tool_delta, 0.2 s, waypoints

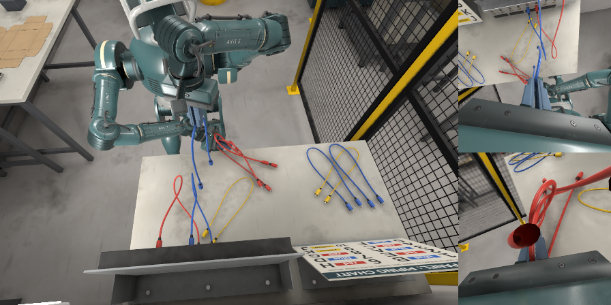R -23 859 519, 81 58 -11, -14 0 -99, 5. L -91 446 346, -1 100 -6, -95 1 30, 5. Base. Camera 887, -2 87 49, 100 2 0

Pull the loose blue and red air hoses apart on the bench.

R500500500500500500495 L500500500500500500495 B500500500
